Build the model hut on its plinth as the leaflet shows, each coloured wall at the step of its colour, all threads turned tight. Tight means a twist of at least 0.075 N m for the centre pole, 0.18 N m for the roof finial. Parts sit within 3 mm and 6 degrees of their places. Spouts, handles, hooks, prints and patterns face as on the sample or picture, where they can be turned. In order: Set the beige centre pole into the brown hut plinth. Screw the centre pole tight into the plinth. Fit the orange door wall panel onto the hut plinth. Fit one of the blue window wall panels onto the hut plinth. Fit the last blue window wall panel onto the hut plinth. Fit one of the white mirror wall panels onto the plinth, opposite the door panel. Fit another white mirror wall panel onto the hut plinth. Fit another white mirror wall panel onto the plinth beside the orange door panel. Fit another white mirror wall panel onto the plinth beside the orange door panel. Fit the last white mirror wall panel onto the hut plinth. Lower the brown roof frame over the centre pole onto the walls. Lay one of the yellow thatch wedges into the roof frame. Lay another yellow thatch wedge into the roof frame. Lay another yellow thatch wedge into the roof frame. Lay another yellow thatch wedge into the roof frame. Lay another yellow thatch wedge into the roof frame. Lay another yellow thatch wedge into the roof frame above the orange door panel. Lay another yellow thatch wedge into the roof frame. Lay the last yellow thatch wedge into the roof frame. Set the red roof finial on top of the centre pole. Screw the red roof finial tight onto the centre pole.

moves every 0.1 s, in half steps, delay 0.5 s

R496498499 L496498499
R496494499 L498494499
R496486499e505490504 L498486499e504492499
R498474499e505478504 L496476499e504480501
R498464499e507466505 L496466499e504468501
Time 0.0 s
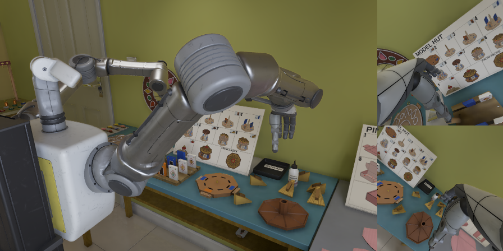C519 R567587456500600500551500586104t509490633i525612635m507613635r489613631e506518365 L485604570500600500449500414104t509510633i525388635m506387635r489387631e385539558

R496456499e505460504 L496456499e504462501
R496448499e503456503 L498448499e503458499
R496446499e503458503 L498446499e503456499
R496450499e503458503 L496452499e503458499
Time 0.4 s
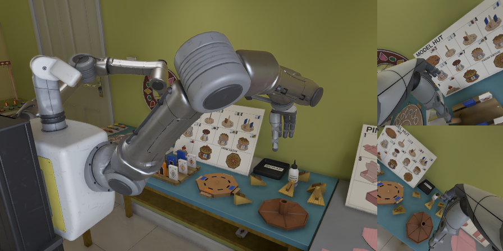C519 R567585456499600500551500586104t509490633i525612635m507613635r489613631e506517365 L485602570500600500449500414104t509510633i525388635m506387635r489387631e385538558

R498456499e505460504 L496456501e502462501
R498458499e505460504 L496458501e504464501
R496460499e506460502 L498460499e504464501
R496458499e506460502 L498458499e504462499
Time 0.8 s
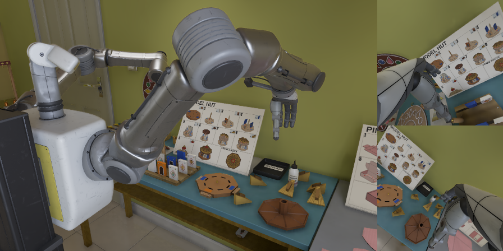C519 R567577456500600500551500586104t509490633i525612635m507613635r489613631e505508365 L485594570500600500449500414104t509510633i525388635m506387635r489387631e385529558

R496454499e505460504 L496456499e504460499
R496456499e505460504 L496458499e502462501
R496458499e505460504 L496458499e504462501
R496456499e505460504 L496456499e504462499
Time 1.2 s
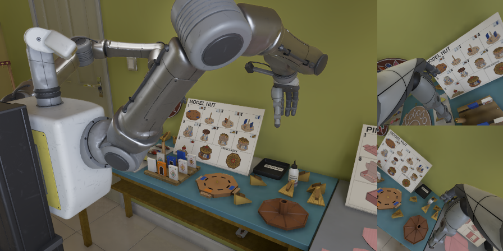C519 R567566456500600500551500586104t509490633i525612635m507613635r489613631e505499365 L485583570500600500449500414104t509510633i525388635m506387635r489387631e385520558

R496456499e505462504 L498456499e504462499
R496458499e506462502 L496458499e504464499
R496460499e508462503 L496460499e504464501
R496458499e507460505 L496458499e504462501
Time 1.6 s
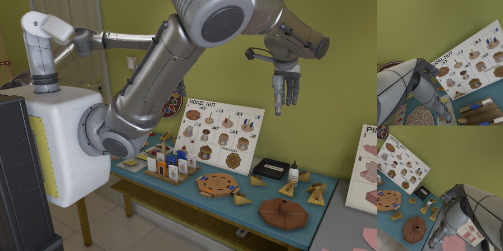C519 R567558456500600500551500586104t509490633i525612635m507613635r489613631e505490365 L485575570500600500449500414104t509510633i525388635m506387635r489387631e385511558

R498456499e505458504 L498458499e504460499
R498456499e505458504 L496456499e504460499
R496460499e508462503 L496462499e504464501
R496470499e509464503 L496470499e505468504
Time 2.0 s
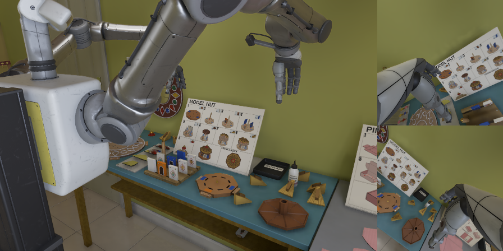C519 R567548456500600500551500586104t509490633i525612635m507613635r489613631e505482365 L485565570500600500449500414104t509510633i525388635m506387635r489387631e385502558

R496480499e508476503 L496482499e506480502
hold
hold
hold
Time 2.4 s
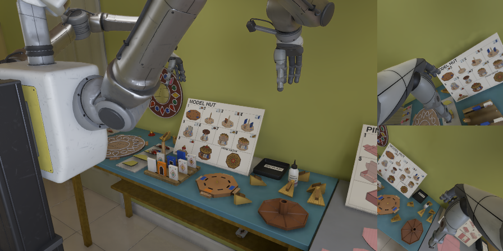C519 R567539456500600500551500586104t509490633i525612635m507613635r489613631e505472365 L485556570500600500449500414104t509510633i525388635m506387635r489387631e385493558

hold
hold
hold
L494500498497498497500
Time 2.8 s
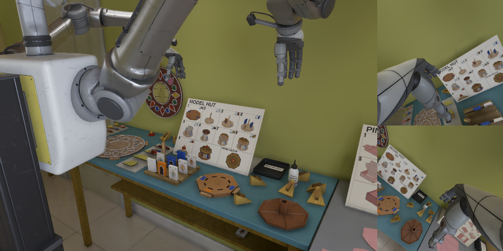C519 R567536456500600500551500586104t509490633i525612635m507613635r489613631e506467365 L485554570500600500449500414104t509510633i525388635m506387635r489387631e385488558

L490504492489494494500e494504504
L484510486480488491500e487504506
L478514477469482487500e478504509
L474516472459474483500e468508512
L469516468450466480500e459510515
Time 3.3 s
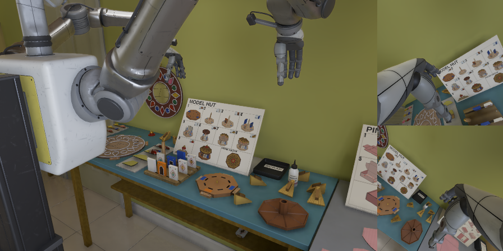C519 R567536456500600500551500586104t509490633i525612635m507613635r489613631e506467365 L485553570500600500449500414104t509510633i525388635m506387635r489387631e385488558

L469512463440456476500e448510515
L466506464430446475500e439512516
L463496467421436476500e431514515
L463486478413424475500e423516513
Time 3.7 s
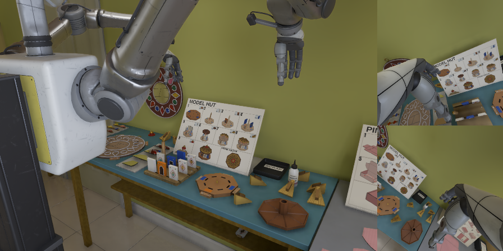C519 R567536456500600500551500586104t509490633i525612635m507613635r489613631e506467365 L482556565509598482458488410104t509510633i525388635m506387635r489387631e381488559

L463478495406414477500e420518509
L460474516399404481500e413520507
L455474541393394483500e408524503
L446480568390388488500e406522496
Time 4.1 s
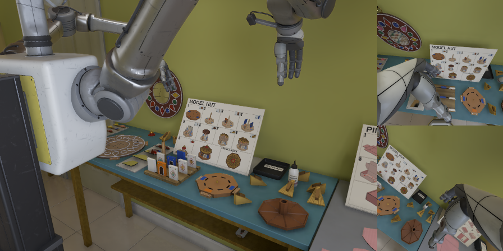C519 R567536456499600500551500586104t509490633i525612635m507613635r489613631e506467365 L477558556538578449485451414104t509510633i525388635m506387635r489387631e370490562

L432492588386384491500e404522489
L416510604384380492500e404524484
L394532611383378494500e404524478
L374554608382378496500e408522473
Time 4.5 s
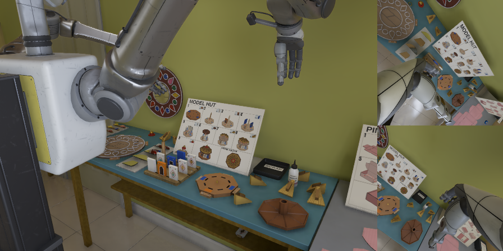C519 R567536456499600500551500586104t509490633i525612635m507613635r489613631e506467365 L472551557583530453516406468104t509510633i525388635m506387635r489387631e352492564

L360574594386380497500e412522468
L348592573390384499500e419518465
L343600548394388500500
L344604520400394500500
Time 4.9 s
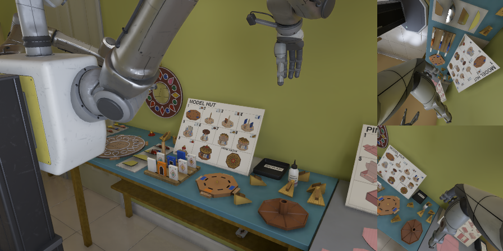C519 R567536456499600500551500586104t509490633i525612635m507613635r489613631e506468365 L460550576599510514502413549104t509510633i525388635m506387635r489387631e331496561

L353600496410400502500
L364594477418410502500
L379582463427420501500
L401570456439430504500
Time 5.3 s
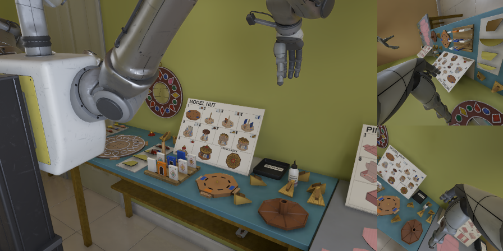C519 R567536456500600500551500586104t509490633i525612635m507613635r489613631e506468365 L429567599558548566437475574104t509510633i525388635m506387635r489387631e312500554

L421556453449442505500
L439542457460456505500
L458528468471470502500
L478516479483482500500
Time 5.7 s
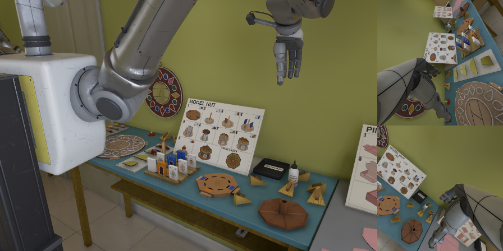C519 R567536456500600500551500586104t509490633i525612635m507613635r489613631e506467365 L392593597511592538401510506104t509510633i525388635m506387635r489387631e298503545

L491504490
hold
hold
hold
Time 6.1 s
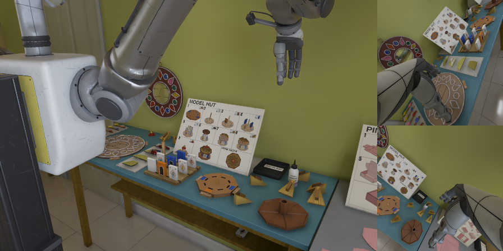C519 R567536456500600500551500586104t509490633i525612635m507613635r489613631e506467365 L377604588501600508406503467104t509510633i525388635m506387635r489387631e290505539

hold
hold
L499496497
hold
hold
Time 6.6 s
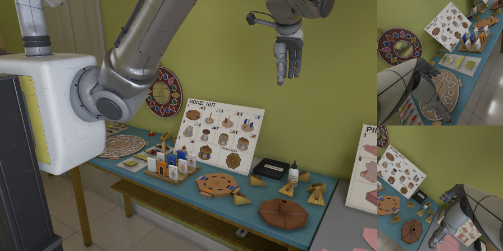C519 R567536456500600500551500586104t509490633i525612635m507613635r489613631e506467365 L374606585500600500409500459104t509510633i525388635m506387635r489387631e289505538

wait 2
R497500501504498499500
R496502505508494501500e509512493
R497504509515492501500e513518488
R496506516521488501500e518528481
R496508524527486501500e526540475
R498512529530486500500e532550475
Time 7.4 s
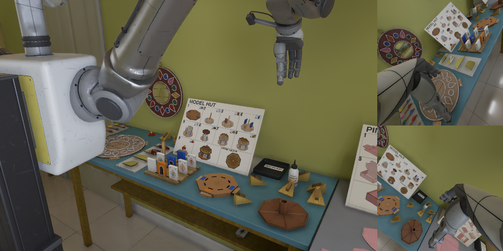C519 R567536456500600500551500586104t509490633i525612635m507613635r489613631e506467365 L374606585500600500409500459104t509510633i525388635m506387635r489387631e289505537

R498514535532486499500e538558477
R500518542534488500500e543564481
R501526549533490497500e548566490
R499536555529492496500e553570500
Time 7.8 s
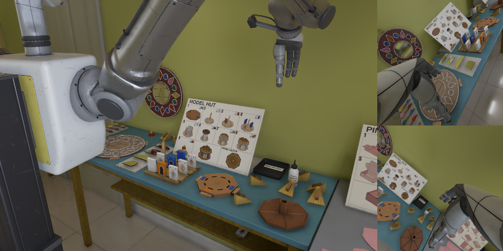C519 R566537459499599510546491588104t509490633i525612635m507613635r489613631e508471362 L374606585500600500409500459104t509510633i525388635m506387635r489387631e289505537

R495548560521494495500e555566511
R488560564512494496500e557562525
R478572562504492495500e555554535
R464580559494490494500e553546542
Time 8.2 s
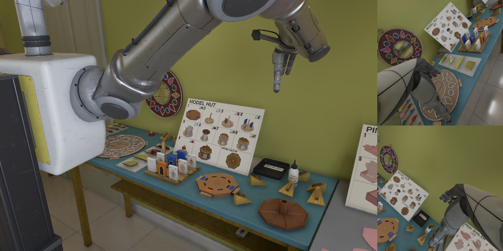C519 R566540468497594533537470588104t509490633i525612635m507613635r489613631e516483357 L374606585500600500409500459104t509510633i525388635m506387635r489387631e289505538

R449588554484486492500e551536552
R439590546477482492500e545524557
R431588533473478492500e538514558
R426582516469476491500e532504558
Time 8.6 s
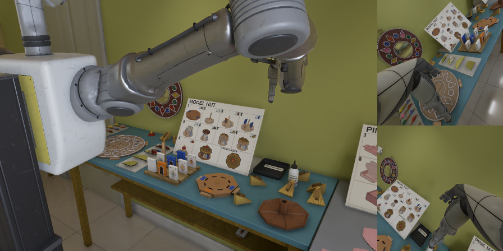C519 R566550482496588547531456584104t509490633i525612635m507613635r489613631e527497359 L374606585500600500409500459104t509510633i525388635m506387635r489387631e289505538

R427570503468472488500e526494558
R433564491470472489500e520490556
R440554485471474492500
R452540481477478494500
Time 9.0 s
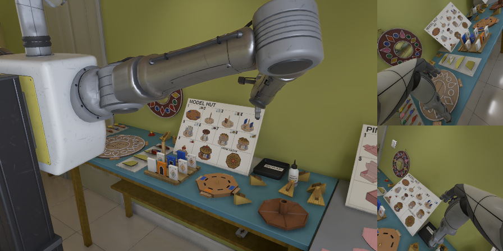C519 R558567493496591541522461590104t509490633i525612635m507613635r489613631e538505369 L374606585500600500409500459104t509510633i525388635m506387635r489387631e289505537

R464528483482482496500
R476516485488486498500
R486508491492492497500
hold
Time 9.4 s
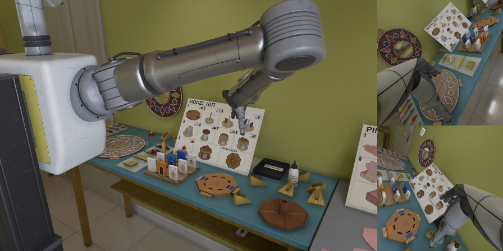C519 R542584495496598518502482598104t509490633i525612635m507613635r489613631e543504381 L374606585500600500409500459104t509510633i525388635m506387635r489387631e289505537

hold
hold
hold
hold
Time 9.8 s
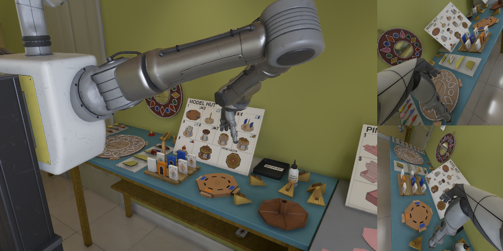C519 R533593491499600502486498599104t509490633i525612635m507613635r489613631e545503386 L374606585500600500409500459104t509510633i525388635m506387635r489387631e289505537

R499496497
hold
hold
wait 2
Ri498500500m499486499r500495501
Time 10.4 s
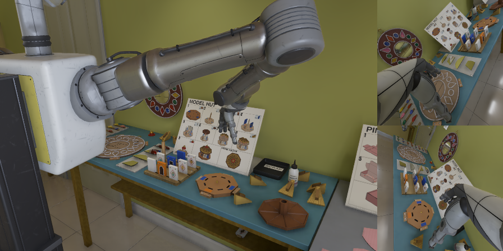C519 R532593490500600500484500599104t509490633i525612635m507613635r489613631e545503387 L374606585500600500409500459104t509510633i525388635m506387635r489387631e289505537

Ri495500500m498458489r499471498
Ri493500500m500441463r499437474
Ri494500499m501455449r500440447
Rm502480461r505468450
Rr502493472
Rm500499495r500499492
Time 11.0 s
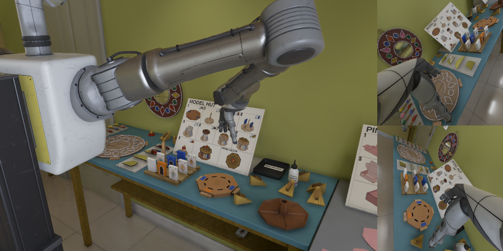C519 R532593490500600500484500599101t509490633i524612635m506602635r489609632e545503386 L374606585500600500409500459104t509510633i525388635m506387635r489387631e289505537

Rr500501494
R496500501500502500500t501505501i499500500
R487504512500504500500t501508501i499497500
R476508525500506500500t502510501i500494500e512502543
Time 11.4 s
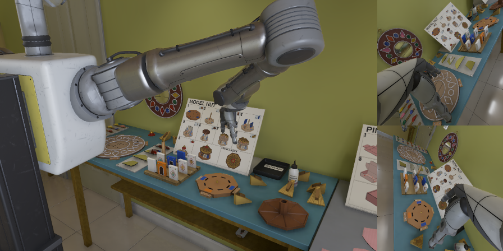C519 R532593490500600500484500599072t509490633i517608636m506547583r489543579e545503386 L374606585500600500409500459104t509510633i525388635m506387635r489387631e289505537

R464514540500510500500t502510500i501491500
R453518553502514501500t501509500i500491500
R445522559502516501500t502509500i500491500
R441524564502518501500t502509500i500491500
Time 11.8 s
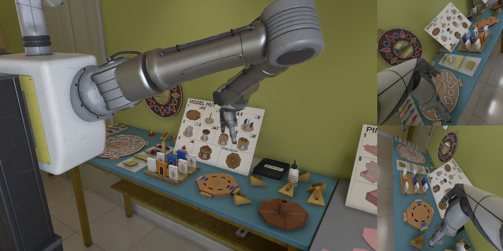C519 R532593490500600500485500599068t509493634i516607636m506547580r489544572e545503387 L374606585500600500409500459104t509510633i525388635m506387635r489387631e289505537

R440524568502518501500t502509500i500491500
R440524568502518501500t502509500i500491500e510538608
R439524569502518501500t502509500i500490499
R439524569500518500500t501508500i500494499
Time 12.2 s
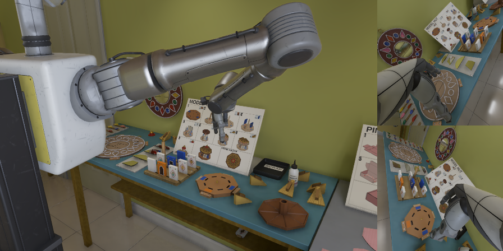C519 R524597500500600500493500600049t511506634i516596636m506547580r489544571e549505397 L374606585500600500409500459104t509510633i525388635m506387635r489387631e289505537

R439524569500518500500t501507500i500494500
R439522569502518501500t500501500i500496500e479538611
R440524568502518501500t501503500i500495500e471536609
R440524568503520499500t500505499i500494499e463538610
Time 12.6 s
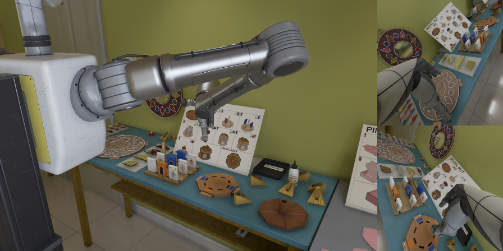C519 R511603515500600500507500600032t513517634i516584636m506547580r489544571e552514418 L374606585500600500409500459104t509510633i525388635m506387635r489387631e289505537

R440524568503520499500t500501500i500499500
R440524568500518500500t499500500i499500500
R441524568500518500500t501509498i501491498m500500498r500500498e445534595
R441524568503518499500t500500501i499500500m500501500r500499500e437532592
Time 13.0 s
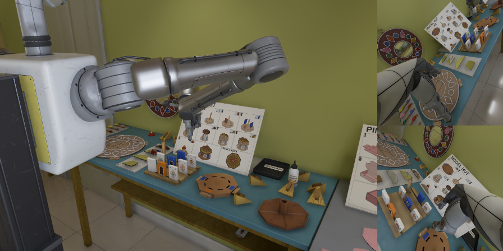C519 R499607529499600499519501598022t514524634i517578636m506547580r489544571e550522442 L374606585500600500409500459104t509510633i525388635m506387635r489387631e289505537

R442522566503516499500t500498501i500502501r500500501e437536581
R444522561502516501500t499496501r500500501e435530574
R451520554502516501500i500501500m500500501e440528561
R460516547503514499500
